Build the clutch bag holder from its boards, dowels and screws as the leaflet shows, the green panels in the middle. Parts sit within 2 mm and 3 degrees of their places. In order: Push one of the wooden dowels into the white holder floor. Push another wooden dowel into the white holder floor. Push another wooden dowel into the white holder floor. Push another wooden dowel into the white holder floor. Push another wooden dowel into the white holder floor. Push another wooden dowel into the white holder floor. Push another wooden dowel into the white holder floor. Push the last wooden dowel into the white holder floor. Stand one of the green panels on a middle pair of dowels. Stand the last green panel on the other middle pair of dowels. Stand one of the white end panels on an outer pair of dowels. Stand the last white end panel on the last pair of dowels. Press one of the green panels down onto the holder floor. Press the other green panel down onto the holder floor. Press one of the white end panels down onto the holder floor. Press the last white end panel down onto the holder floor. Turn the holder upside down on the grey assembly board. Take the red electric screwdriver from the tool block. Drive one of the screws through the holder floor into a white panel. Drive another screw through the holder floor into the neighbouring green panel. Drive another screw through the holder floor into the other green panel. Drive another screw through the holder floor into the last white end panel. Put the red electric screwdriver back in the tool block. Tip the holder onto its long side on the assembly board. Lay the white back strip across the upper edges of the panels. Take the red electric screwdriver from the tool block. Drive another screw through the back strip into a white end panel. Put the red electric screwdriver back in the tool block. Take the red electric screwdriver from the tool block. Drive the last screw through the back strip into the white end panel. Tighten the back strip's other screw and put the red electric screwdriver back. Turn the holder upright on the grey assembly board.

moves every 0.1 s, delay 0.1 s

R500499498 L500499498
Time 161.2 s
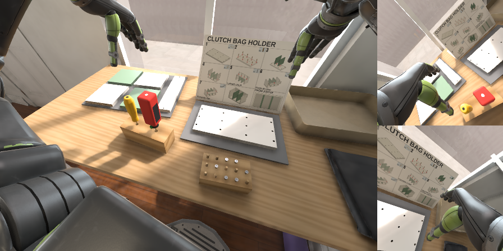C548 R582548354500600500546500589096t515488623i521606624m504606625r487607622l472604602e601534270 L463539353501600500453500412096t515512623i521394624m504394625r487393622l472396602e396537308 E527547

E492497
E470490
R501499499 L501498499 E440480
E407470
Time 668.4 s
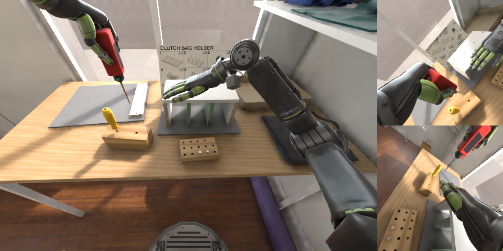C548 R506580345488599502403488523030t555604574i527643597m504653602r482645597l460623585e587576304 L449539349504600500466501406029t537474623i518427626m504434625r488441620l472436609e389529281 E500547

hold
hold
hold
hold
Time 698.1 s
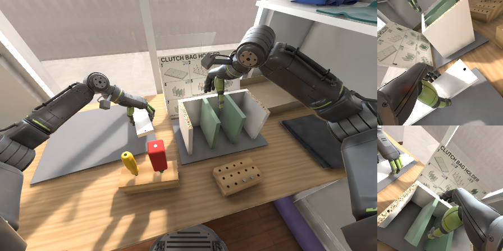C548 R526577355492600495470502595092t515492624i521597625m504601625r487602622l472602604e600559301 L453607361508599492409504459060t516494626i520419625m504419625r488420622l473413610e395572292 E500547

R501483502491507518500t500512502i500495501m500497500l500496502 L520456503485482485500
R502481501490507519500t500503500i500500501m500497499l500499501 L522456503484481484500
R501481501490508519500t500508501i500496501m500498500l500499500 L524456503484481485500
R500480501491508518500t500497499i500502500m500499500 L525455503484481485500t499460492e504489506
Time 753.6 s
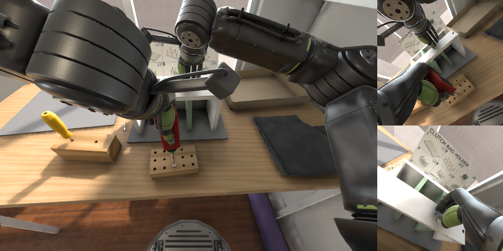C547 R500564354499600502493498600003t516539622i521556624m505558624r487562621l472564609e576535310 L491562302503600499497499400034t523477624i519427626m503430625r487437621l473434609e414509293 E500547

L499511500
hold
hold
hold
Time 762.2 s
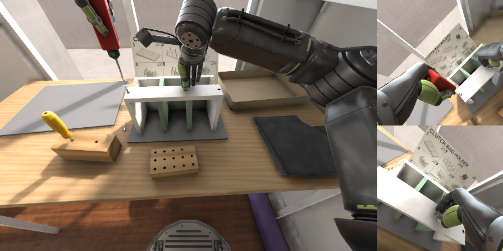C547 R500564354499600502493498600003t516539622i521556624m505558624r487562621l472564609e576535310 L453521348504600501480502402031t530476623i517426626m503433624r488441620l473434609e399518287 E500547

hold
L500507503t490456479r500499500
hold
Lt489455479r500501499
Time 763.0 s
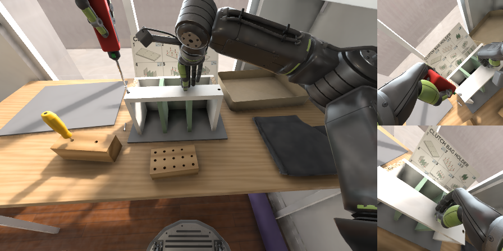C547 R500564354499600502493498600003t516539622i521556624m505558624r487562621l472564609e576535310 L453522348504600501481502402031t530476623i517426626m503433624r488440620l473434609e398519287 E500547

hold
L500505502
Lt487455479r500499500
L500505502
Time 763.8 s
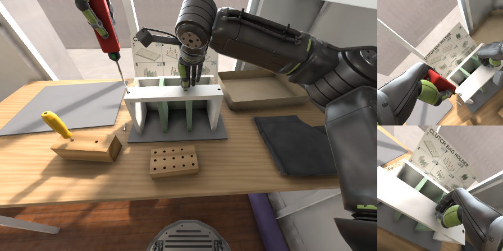C547 R500564354499600502493498600003t516539622i521556624m505558624r487562621l472564609e576535310 L453522348504600501481502402031t529476624i517426626m503433624r488439620l473434609e398519287 E500547

L501507502t485455478r500500501
L501507502
L500507502r500499501
L500508502r500497500
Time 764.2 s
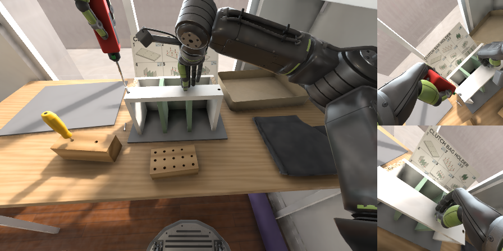C547 R500564354499600502493498600003t516539622i521556624m505558624r487562621l472564609e576535310 L453523348504600501481502402032t528476624i517426626m503432624r487439621l473434609e398519287 E500547

L500508502
Lt485455478r501501499
L500508503r501505499
hold
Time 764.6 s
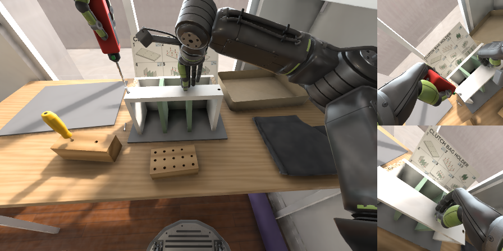C547 R500564354499600502493498600003t516539622i521556624m505558624r487562621l472564609e576535310 L453523348504600501481502402032t528476624i517426626m503432624r488438621l473434609e398520287 E500547

hold
Lr499500500
hold
hold
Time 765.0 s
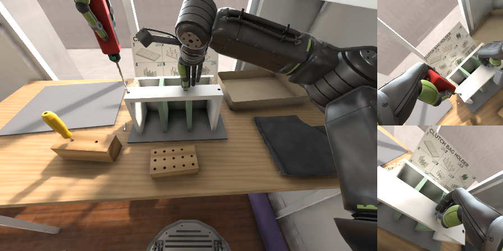C547 R500564354499600502493498600003t516539622i521556624m505558624r487562621l472564609e576535310 L453523348504600501482502402032t528476624i517426626m503432625r487438621l473434609e398520287 E500547

hold
hold
hold
hold
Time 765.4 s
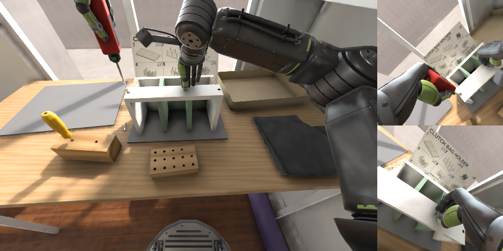C547 R500564354499600502493498600003t516539622i521556624m505558624r487562621l472564609e576535310 L453523348504600501482501402032t528476624i517426626m503432625r487438621l473434609e398520287 E500547

hold
hold
hold
hold
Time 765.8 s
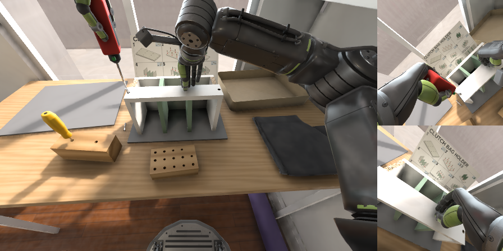C547 R500564354499600502493498600003t516539622i521556624m505558624r487562621l472564609e576535310 L453524348504600501482501402032t528476624i517426626m503432625r487438621l473434609e398520287 E500547

hold
hold
hold
hold
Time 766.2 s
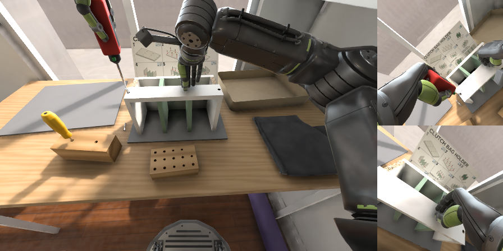C547 R500564354499600502493498600003t516539622i521556624m505558624r487562621l472564609e576535310 L453524348504600501482501402032t528476624i517426626m503432625r487438621l473434609e397520287 E500547

hold
hold
hold
hold
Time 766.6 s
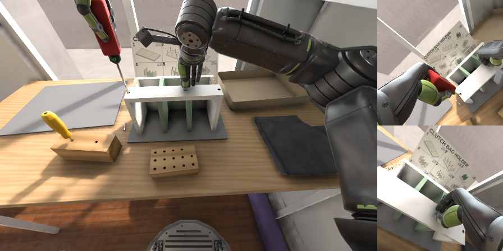C547 R500564354499600502493498600003t516539622i521556624m505558624r487562621l472564609e576535310 L453524348504600500482501402032t528476624i517426626m503432625r487438621l473434609e397520287 E500547

hold
hold
Lt485455478i503533489r501501499
hold
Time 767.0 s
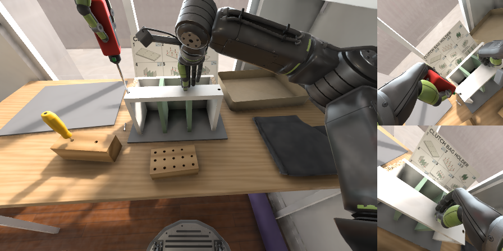C548 R500564354499600502493498600003t516539622i521556624m505558624r487562621l472564609e576535310 L453524348504600500482501402032t528476624i517426626m503432625r487438621l473434609e397520287 E500547

hold
Lr501504499
hold
hold
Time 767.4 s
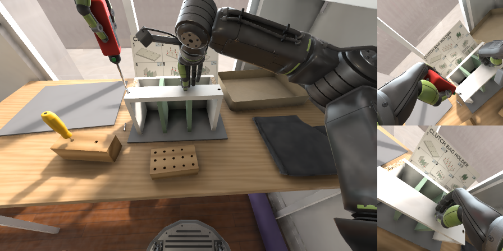C548 R500564354499600502493498600003t516539622i521556624m505558624r487562621l472564609e576535310 L453524348504600501482501402033t528476624i519426626m504432625r488439621l473434609e397520287 E500547

Lt485454478i501532489r500502499
hold
hold
hold
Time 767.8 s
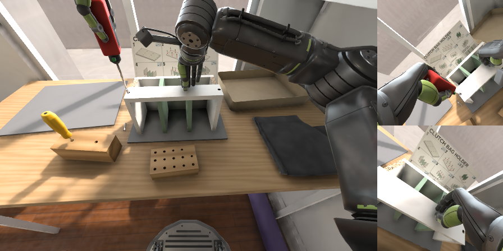C548 R500564354499600502493498600003t516539622i521556624m505558624r487562621l472564609e576535310 L453524348504600500482501402032t528476624i517426626m503432625r488439620l473434609e397520287 E500547

L501503501
L500504501
L500505502
Li503533489r501503499
L500506502
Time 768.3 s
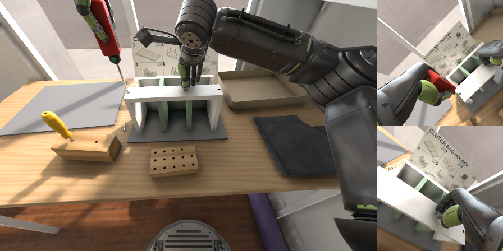C547 R500564354499600502493498600003t516539622i521556624m505558624r487562621l472564609e576535310 L453524348504600501482502402032t528476624i517426626m503432625r488439620l473434609e397520287 E500547

hold
L500507502
hold
L500508502
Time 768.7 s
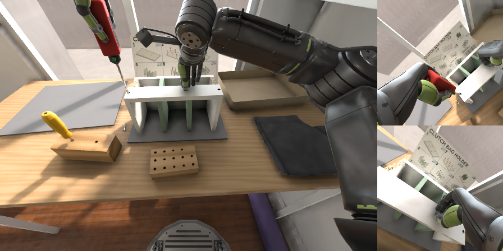C547 R500564354499600502493498600003t516539622i521556624m505558624r487562621l472564609e576535310 L452524348504600501482502402032t528476624i517426626m503432625r488439620l473434609e397520287 E500547

hold
L500509502
hold
L500510503
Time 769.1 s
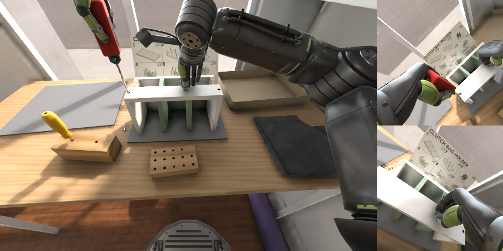C547 R500564354499600502493498600003t516539622i521556624m505558624r487562621l472564609e576535311 L452524348504600501482502402032t528476624i517426626m503432624r488439620l473434609e397521287 E500547

hold
L500510503
L500511503
hold
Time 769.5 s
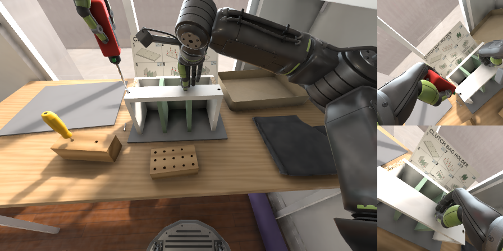C547 R500564354499600502493498600003t516539622i521556624m505558624r487562621l472564609e576535311 L452525348504600501482502402032t528476624i517426626m503432624r488439620l473434609e396521287 E500547

L500511503
L500512503
hold
L500512503
